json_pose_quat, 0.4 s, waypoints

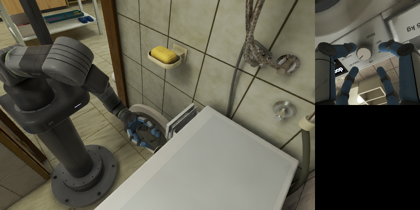R 503 179 772, 99 -14 -7, 11 27 96, 66, tips 0 -40 146, 40 0 146, 0 41 147, -40 0 146. Camera 734 -118 1362, -39 57 -72, 80 59 3
{"arm": {"position": [0.503, 0.179, 0.772], "rotation": [0.572, 0.477, 0.556, 0.370], "gripper": 0.066, "thumb": [0.000, -0.040, 0.146], "index": [0.040, 0.000, 0.146], "middle": [0.000, 0.041, 0.147], "ring": [-0.040, 0.000, 0.146]}}

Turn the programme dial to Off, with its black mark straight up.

{"arm": {"position": [0.547, 0.156, 0.777], "rotation": [0.604, 0.442, 0.553, 0.366], "thumb": [0.000, -0.041, 0.146], "index": [0.041, 0.000, 0.147], "ring": [-0.041, 0.000, 0.146]}}
